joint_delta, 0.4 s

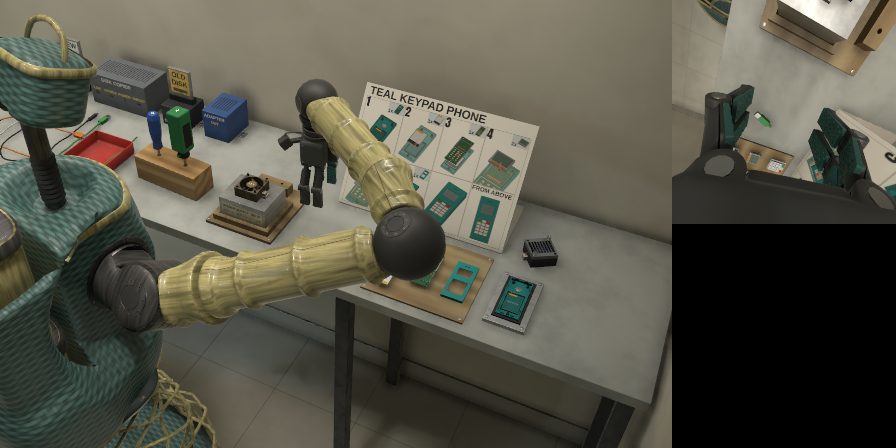R joints 144 58 55 127 118 86 -48, 533 -253 139, 0 -1 -100, 95 31 0, 80. Torso joints 459. Base. Camera -521 -1081 1192, 61 45 -65, 60 -80 1

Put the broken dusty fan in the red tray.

R488397539520550432633500 T499 B500500500
